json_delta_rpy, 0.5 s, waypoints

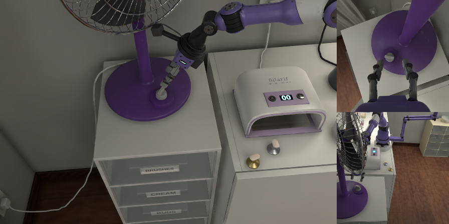R 496 -173 110, 49 -16 -86, -30 -95 0, 46. Camera 502 435 687, 0 -64 -77, -100 6 -5

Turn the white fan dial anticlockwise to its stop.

{"arm": {"position": {"x": 9.5, "y": -8.6, "z": -8.0}, "rotation": {"roll": -0.3, "pitch": -0.5, "yaw": -0.2}}}
